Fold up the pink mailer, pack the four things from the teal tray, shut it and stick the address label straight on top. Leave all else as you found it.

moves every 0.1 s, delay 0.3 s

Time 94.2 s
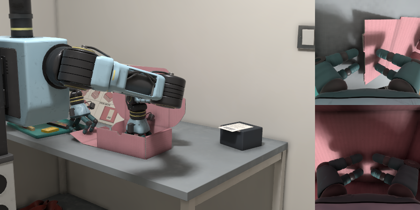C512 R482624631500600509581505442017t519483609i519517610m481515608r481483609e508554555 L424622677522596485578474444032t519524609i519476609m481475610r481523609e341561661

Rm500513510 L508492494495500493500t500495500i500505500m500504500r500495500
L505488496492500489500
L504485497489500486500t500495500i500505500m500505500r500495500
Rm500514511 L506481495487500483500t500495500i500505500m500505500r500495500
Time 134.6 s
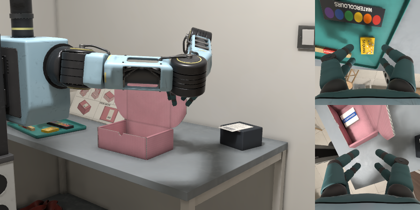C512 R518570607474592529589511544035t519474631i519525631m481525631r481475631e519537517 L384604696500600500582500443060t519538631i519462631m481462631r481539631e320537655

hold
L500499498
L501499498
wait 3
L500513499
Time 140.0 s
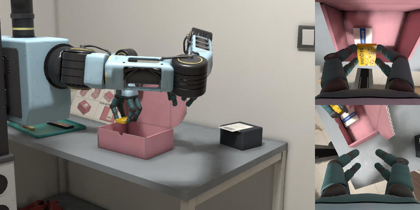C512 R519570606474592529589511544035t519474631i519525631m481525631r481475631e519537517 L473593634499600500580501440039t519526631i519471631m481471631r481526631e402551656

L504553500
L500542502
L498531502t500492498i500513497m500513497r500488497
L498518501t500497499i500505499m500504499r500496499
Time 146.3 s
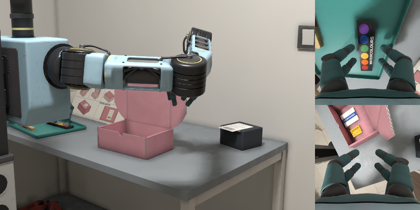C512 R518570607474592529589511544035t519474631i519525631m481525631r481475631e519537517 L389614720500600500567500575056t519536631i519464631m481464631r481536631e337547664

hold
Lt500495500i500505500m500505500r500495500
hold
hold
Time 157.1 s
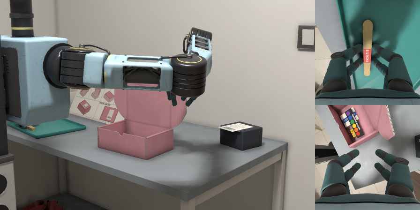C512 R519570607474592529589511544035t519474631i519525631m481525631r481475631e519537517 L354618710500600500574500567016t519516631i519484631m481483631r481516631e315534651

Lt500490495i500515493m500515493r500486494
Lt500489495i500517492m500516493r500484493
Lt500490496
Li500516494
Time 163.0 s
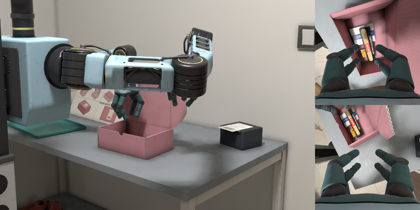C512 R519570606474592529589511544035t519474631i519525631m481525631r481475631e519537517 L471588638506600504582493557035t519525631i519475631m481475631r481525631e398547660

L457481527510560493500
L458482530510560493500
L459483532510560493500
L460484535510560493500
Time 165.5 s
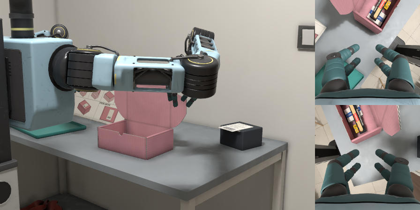C512 R519570600472592527585511551035t519474631i519525631m481525631r481475631e527537512 L424568660535593487490490401035t519525631i519474631m481475631r481525631e334538646

hold
hold
hold
hold
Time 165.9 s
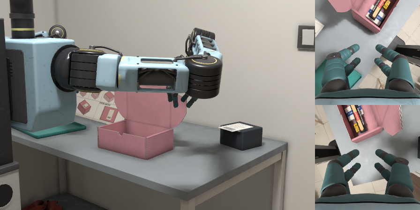C512 R519570602472592526585511552035t519474631i519525631m481525631r481475631e528537513 L422570661535592486491489401035t519525631i519474631m481475631r481525631e333539643

hold
hold
hold
hold
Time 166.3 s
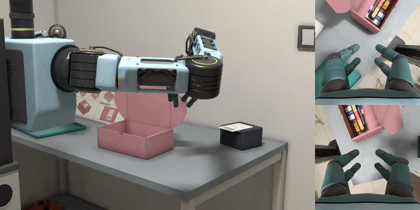C512 R519570600472592527585511552035t519474631i519525631m481525631r481475631e528537512 L423569659535593487491489401035t519525631i519474631m481475631r481525631e333538643

hold
hold
R502498510502496500500t500502499i500497499m500497499r500503499 L513498507500506498500t500498500i500504499m500503499r500497500
R505496522504491501500t500508498i500489497m500489497r500511497 L529497516500514496500t500493498i500512497m500512497r500489497
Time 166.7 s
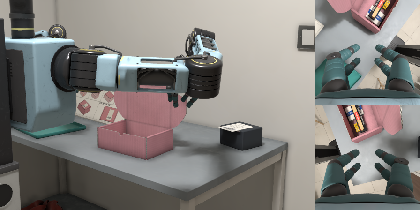C512 R519570601472592527585511552035t519474631i519525631m481525631r481475631e528537512 L423569660535593487491489401035t519525631i519474631m481475631r481525631e333538643

R510493535506485501500t500504499i500494499m500495499r500505499 L546495526501521493500t500496499i500506499m500506499r500495499
R513492544508482501500t500509498i500487497m500487497r500513497 L557495532501526492500t500491498i500514496m500514496r500487496
R513492548509481501500t500497501i500505502m500504502r500496502 L562494535502528491500t500503501i500495501m500495501r500504501
R512492546509481501500i500506502r500494502 L561494534502528490500r500506502
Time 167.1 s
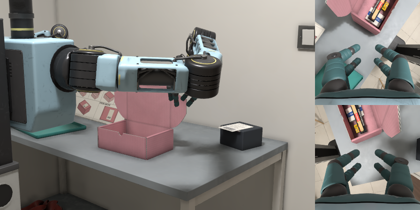C512 R519569603470592527583510555029t519477630i519522630m481522630r481478630e527537515 L426568662536592484485489402029t519523631i519478631m481478630r481522630e337539645

R509492539508484501500 L552494528502524491500
R507493530506488501500 L541495521502519493500
R503496518504492500500 L525496512502512496500m500498501
R501497508 L512498505
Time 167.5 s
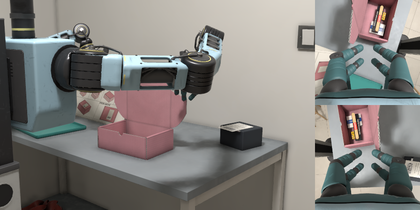C512 R524567619462588528569507572024t519479630i519519630m481519630r481481630e524537532 L446567673538589473455492411024t519521630i519481630m481481630r481519630e361540650

hold
L500499499
hold
hold
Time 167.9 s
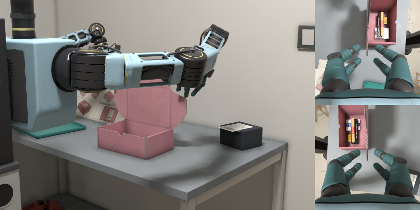C512 R526566627458587527560504580029t519477631i519522631m481522631r481477631e520535542 L456566679538587467440496420030t519523631i519477631m481477631r481523631e377537650

hold
hold
L499499498
hold
hold
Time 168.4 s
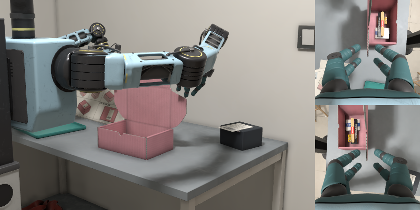C512 R526565627459587528560503580030t519477631i519523631m481522631r481477631e520535542 L457565679538587468440497420030t519523631i519477631m481476631r481523631e378537650

hold
R494510502501500500500t500504500i500495500m500495500r500505500 L504510494500500499500t500496500i500504500m500505500r500495500
R488520505 L508520490
R485527507t500504500i500495500m500494500r500505500 L511527488t500496500i500504500m500505500r500495500
R486526507t500504500i500495500m500495500r500505500 L511526488t500496500i500504500m500505500r500495500
R490519505t500504500i500497500m500497500 L507518491t500496500i500504500m500504500
Rt500506499i500490497m500490497r500509497 Lt500498499i500504499m500505498r500496498
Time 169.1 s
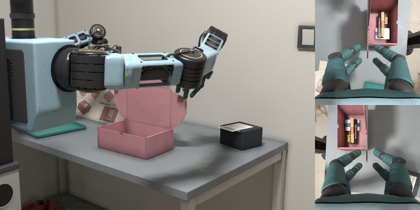C512 R524568628459587528560503580024t519480631i519520631m481520631r481480631e520536542 L458568678539587468440497420025t519521631i519479631m481480631r481520631e377539650

Rt500502500i500499500m500499500r500501500 L500503497t500490497i500515495m500516494r500484494
Rt500505498i500491497m500491497r500509497 Lt500498500i500503499m500504499r500496499
Rt500503501i500498501m500498501r500502501 Lt500492497i500511495m500512495r500488495
Ri500497501m500497501r500502501 Lt500499502i500499503m500494503r500506503
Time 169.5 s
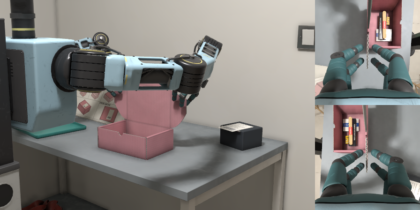C512 R521575630459587528560503580013t519485631i519514631m481514631r481486631e520540542 L461575675539586468440497420016t519516631i519484631m481484631r481515631e378542649

Rt500502501i500499501m500498501r500501501
Rt500504500i500497501m500497501r500503501 Lt500504502i500496503m500497502r500503502
Rt500505500i500496500m500496500r500504500 Lt500491496i500513494m500516493r500484493
Rt500501500i500496500m500501500r500499500 Lt500482490i500527483m500531483r500470483
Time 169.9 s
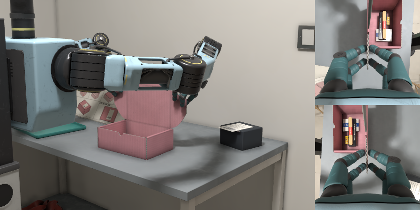C512 R521575630459586528560503580004t519489631i519509630m481509630r481490630e520540542 L461575675539586468440497420001t519509629i519492628m481492629r481508628e378542649

Rt500509495i500487493m500485492r500513493 Lt500497501i500500501m500502501r500501501
Rt500517490i500474484m500473483r500526484 Lt500496499i500508497m500507497r500492497
Rt500523486i500467475m500466475r500534476 L499499499t500488493i500521488m500520488r500479488
Lt500480487i500532477m500531478r500469478
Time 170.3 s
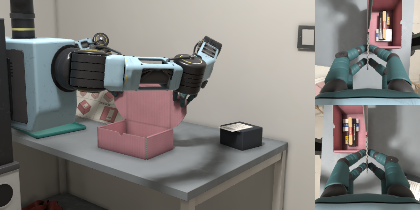C512 R521575630459586528560503580000t519491632i519507632m481508632r481491631e520540542 L461575675539586468440497420000t519507629i519494629m481493629r481507629e378542649

Rt500521487m500468476r500532477 Li500531478
Lm500529479
Lt500482489r500471479
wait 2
R498499497500505500500 L498499497500495500500
R496499495500511500500 L496499495501490500500
R494499492500519500500 L495499492501482500500
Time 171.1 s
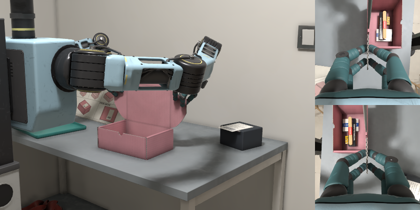C512 R521575630459587528560502580000t519493630i519505630m481505630r481493630e520540542 L461575675539586468440497420000t519507629i519494629m481494629r481507629e378542649

R491498491500525500500 L494499490501476500500
R489498490500530500500 L494499487500470500500
R487498491500533500500 L494499486500466500500
R486499492500535500500 L495499484500464500500
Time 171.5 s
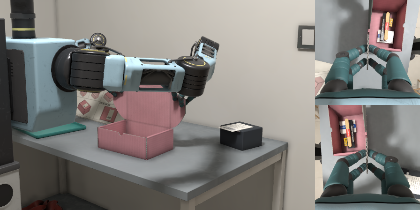C512 R520576629463587534570502571000t519493630i519505630m481506630r481493630e522540538 L460575674542587474451498413000t519507629i519494629m481494629r481506629e373543650

R485499493500536500500 L497499483500464500500
R484499494500536500500 L499499483500464500500
R484499496500537500500 L501499483499464500500
R484499498500537500500e500493503 L503499484500463500500
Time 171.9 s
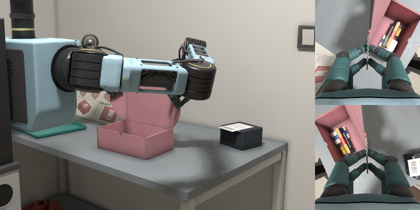C512 R517575627479587544592501540000t518493630i519505630m481506630r481493630e525541528 L459575670548587493487499401000t519507629i519495629m481494629r481506629e362545650

R484499500500537500500e499493508 L505499484500463500500
R483499501501536500500 L506499484501463500500
R482499501502536499500 L506499483502464499500
R482500501503535498500 L506500483503465498500
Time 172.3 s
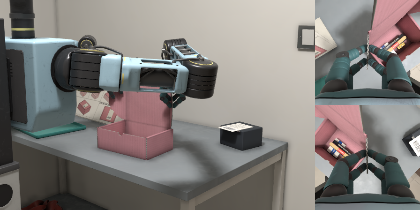C512 R512575626500588548600501499000t518493630i519505630m481506630r481493630e526540524 L459575666547587513528499404000t518507629i519495629m481494629r481506629e359544650

R482501502504534497500 L506501483504466496500e525498500
R482502501507532496500 L505502483505468494500
R482504498510529495500 L503504482507471492500
R482507494513522492500 L499507481511478489500
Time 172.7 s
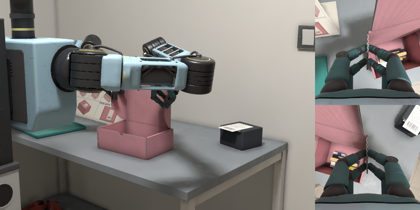C512 R508576626520587546591500459000t519493630i519505630m481506630r481493630e525538529 L461575661538586533564500423000t519507629i519494629m481494629r481506629e364544650

R482510490516515490500 L495510480514485487500
R483512487518509488500 L492513480516492486500
R485515485519504487500 L490515481517496486500
R486517485519501486500 L490517482518499486500e490513498
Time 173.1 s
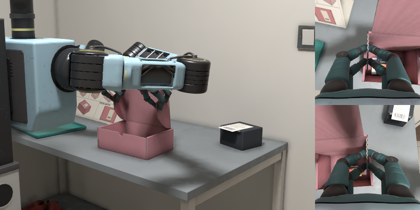C512 R503577625540579546574501433000t519493629i519506630m481505630r481493630e523539536 L461577656533579551585499447000t519507629i519494629m481494629r481506629e370545650

R485518486519499486500e500507498 L491518482519501486500e499486502
R484518488518499487500e497473515 L493519482518501487500e520448505
R488517489515499488500t500519489e490441532 L493518486516501488500t500483491e537421502
R494512491510499491500e488442531 L493512494511501493500e537433496
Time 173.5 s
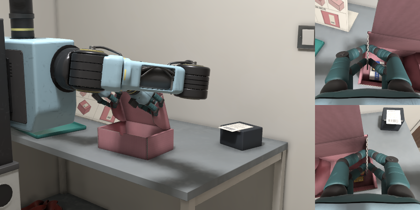C512 R499582620554561558571505430000t519493629i519506630m481505630r481493630e523544534 L458581651541561567587494451000t519507628i519494629m481494629r481506629e368549649

Re490462520 Le523458495
R501502498
Rt500517490i500465474 L499501502501500501500i500532477m500529479r500470479
L500500501
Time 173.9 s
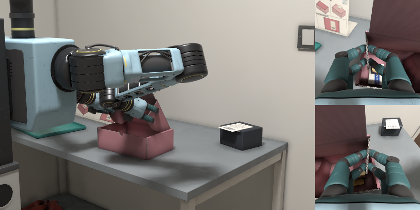C512 R495586617559543568572509431000t519495629i519508630m481505630r481493630e521532541 L456586647549543576586491449000t519505628i519493629m481494629r481506629e375531650

hold
hold
Rt500509495i500481489m500482490r500518490
Rt499500500i500500501m500501500r500501500
Rt500498500i500502500m500502500r500498500
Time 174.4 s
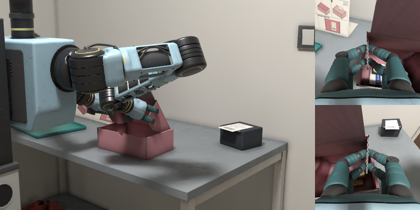C512 R496586617560543568572509431000t519494629i519507630m481505630r481493630e520528543 L455586647549542576586491449000t519506629i519493629m481494629r481506629e378527649

Rt500496500i500504500m500504500r500496500
Ri500502499
Rt500499500r500498500
hold
Rm500499499
R495496494t500494501i500506500m500506500r500495500
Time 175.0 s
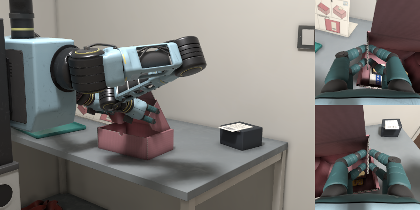C512 R496587617560543568572508431005t519490629i519511631m481510631r481489630e519528543 L455586647549542576586492449000t519506629i519493629m481494629r481506629e378527649

R488490484499499499500t500493502i500508501m500508500r500494501
R487483476499501501500t500493502i500506501m500508500
R494478473497506506500t500496501
R509473473496515514500r500498500
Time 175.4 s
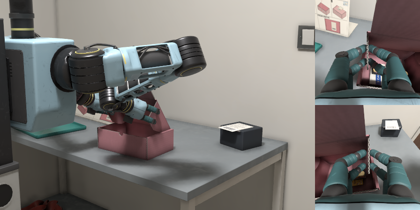C512 R495586617560543568572508431007t519489629i519513630m481513631r481488630e519528543 L455586647549542576586492449000t519506629i519493629m481494629r481506629e378527649

R527469473494525522500i500499500m500499500
R535465476493532528500i500499500m500498500
R534461481492536532500e507485469
R524458491492537533500m500498500e501484487
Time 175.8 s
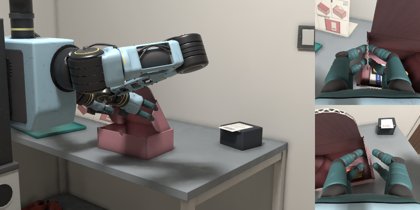C512 R493580609561548563568510427020t519482631i519518631m481521631r481483631e521525539 L455586647549542576586492449000t519506629i519494629m481494629r481506629e378527649

R510454501492537534500e494482507
R497452511492537534500e488475520
R488451516492536533500i500501500e481468528
R481455521493535532500e477467531
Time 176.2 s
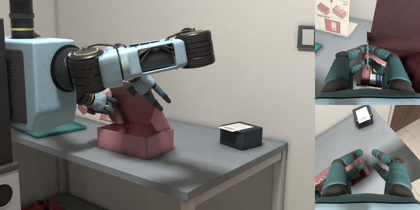C512 R504569602559573535531520407019t519482631i519517631m481519631r481482631e524521528 L455586647549542576586492449000t519506629i519494629m481494629r481506629e378527649

R474461525493533530500e473468533
R466471531494530527500e470477539
R456482536495526524500
R449492540496523521500
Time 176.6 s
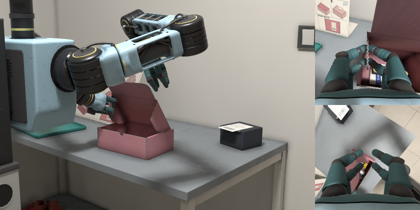C512 R502554606535593506483513402019t519482631i519518631m481518631r481482631e519512536 L455586647549542576586492449000t519506629i519494629m481494629r481506629e378527649

R446502542496520518500
R451511537497516514500
R461522529 Lt500484491m500530478
R474524518500505504500
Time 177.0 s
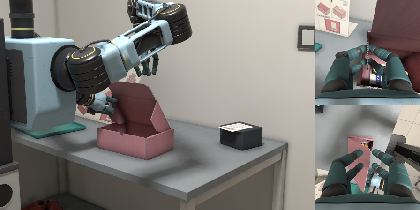C512 R488547617507600493451497413020t519482631i519518631m481518631r481482631e509506550 L455586647549542576586492449000t519506629i519494629m481494629r481506629e378527649

R487518509
hold
hold
hold
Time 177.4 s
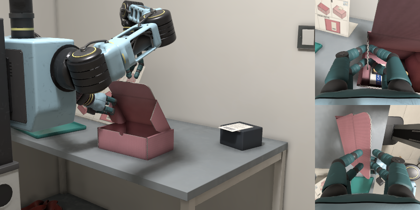C512 R474552627493599489441487421020t519482631i519518631m481518631r481482631e500510561 L455586647549542576586492449000t519507629i519494629m481494629r481506629e378526649

hold
R498504493
R495508488
R493510485
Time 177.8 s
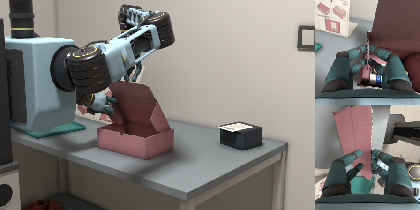C512 R472554628493599490440488421020t519482631i519518631m481518631r481482631e499511562 L455586647549542576586492449000t519507629i519494629m481494629r481506629e378526649

R493509486
R493510487500499501500
R493511489500499500500
R494512490501500499500
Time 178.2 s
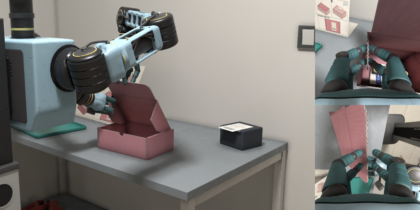C512 R471557625493599490440488421020t519482631i519518631m481518631r481482631e502512560 L455586647549542576586492449000t519507629i519494629m481494629r481506629e378526649

R494514491503500498500
R494516492507500495500
R495518492511500492500
R496518493514500490500
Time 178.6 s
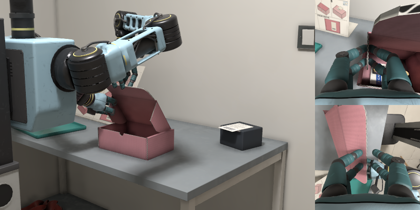C512 R469560623493599491440489420020t519482631i519518631m481518631r481482631e504512558 L455587647549542576586492449000t519507629i519494629m481494629r481506629e378527649

R497517494515500489500
R498514496512500491500r500500501 Li500530478r500470478
R498510497508500494500t500498501
R499503498500500500500
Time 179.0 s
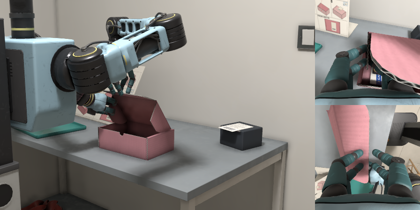C512 R468565621503600504440505420019t518483631i519518631m481518631r481482631e507512555 L455587647549542576586492449000t519507629i519495629m481494629r481506629e378527649

R500496500493500506500
R502491502487500510500t500498500
R503489503484500512500
R503489504484500512500
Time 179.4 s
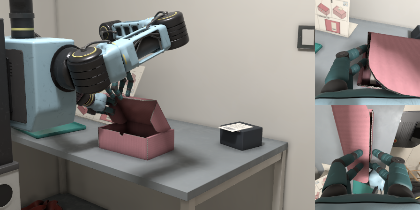C512 R467567620509599511441514421020t518482631i519518631m481518631r481482631e508511553 L455586647549542576586492449000t519507629i519495629m481494629r481506629e378527649

R503491503485500511500t500501500
R502494502490499508500
Rr500502499
hold
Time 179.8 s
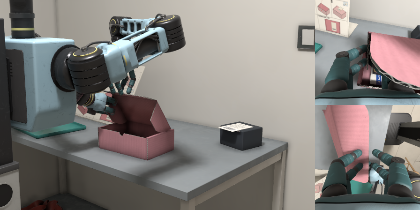C512 R468564621496600494440493420021t518481631i519518631m481518631r481481632e506513556 L455586647549542576586492449000t519507629i519494629m481494629r481506629e378527649

R500500499499500501500
hold
hold
hold
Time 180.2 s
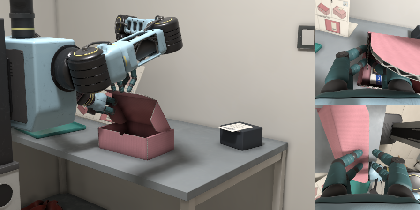C512 R468563622491599488441485421020t518482631i519518631m481518631r481481631e505514558 L455586647549542576586492449000t519507629i519494629m481494629r481506629e378527649

Lt500492496i500516491m500517491r500483491
R499500498r500502500 Lt500501500i500501500m500501500r500501500
Lt500502500i500498500m500498500r500502500
Lt500503500i500496500m500496500r500504500
hold
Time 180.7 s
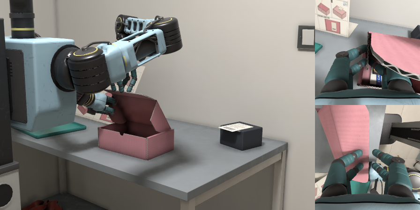C512 R468563622490599487441484421020t518482631i519518631m481518631r481482631e505515559 L455586647549542576586492449000t519508629i519494629m481493629r481507629e378527649

Lm500499499r500502500
hold
hold
Rr500501499 L496496493t500504501i500495501m500497500r500504501
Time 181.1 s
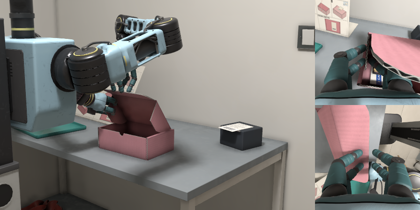C512 R468563621490599487441484421020t518482631i519518631m481518631r481483631e505515559 L455586647549542576586492449004t519511629i519490629m481488630r481511629e378527649

Rr500500499 L490490482501502501500t500505501i500494501m500495500r500505501
L482487479501500502500t500507501i500492501m500492501r500507501
Rr500499500 L473488486500496502500t500505501i500494501m500493501r500506501
Rr500499501 L466492504497491502500m500495501
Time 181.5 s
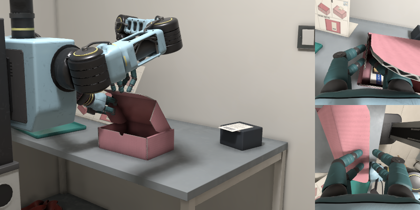C512 R468563622490599487441484421020t518482631i519518631m481518631r481484631e505515559 L455586646549542576586492449009t519513630i519488630m481486630r481512630e378526649

R500500499 L462497524494487503500t500502501m500499501
L473500541487492507500m500501500
L495501552479505511500i500499500m500502500
L518500557471518514500
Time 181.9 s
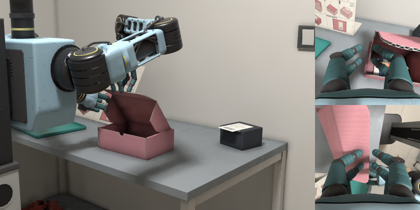C512 R468563621490599487441484421020t518482631i519518631m481518631r481483631e505515559 L446582644544545578588493453021t519519631i519482631m481478631r481518631e375525650

Rr500499500 L532497560467528514500e466481492
L541494556466530511500e496484496
L547492549468529508500e524492501
L553493532472525505500
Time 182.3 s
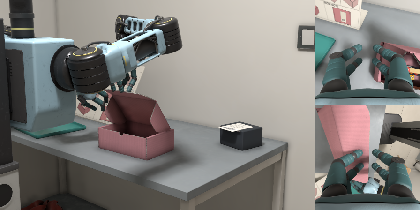C512 R468563621490599487441484421020t518482631i519518631m481518631r481482631e505515559 L444585660540568562586495450023t519520631i519481631m481480631r481519631e356522649

L558498511477520504500
L562504488483515504500
L564509470487510504500
L564512460490507504500
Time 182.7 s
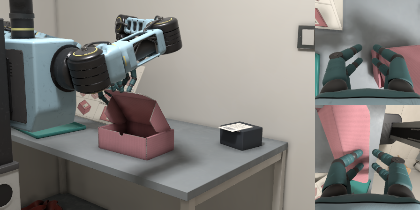C512 R468563622490599487441484421020t518482631i519518631m481518631r481482631e505515559 L459584675543588520569482430023t519520631i519481631m481480631r481519631e360518649

Rr500499501 L563514456492506504500
L558513458493505503500
L548511464495504503500
L533508474496502502500
